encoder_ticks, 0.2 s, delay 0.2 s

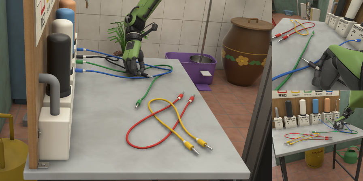R joints -59 74 66 46 82, 190 -532 782, -5 39 -92, 99 10 -1, 7, tips 18 31 106, 18 62 108, 7 44 74, -10 40 66. Torso joints 720. Base. Camera 1356 91 1317, -80 -43 -41, -51 85 9
1373,2889,2803,2575,2979,7,18,31,106,18,62,108,7,44,74,-10,40,66,720,0,0,2048

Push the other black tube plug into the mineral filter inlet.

1372,2889,2803,2576,2979,0,18,35,107,19,58,108,6,44,75,-10,40,66,720,0,0,2048
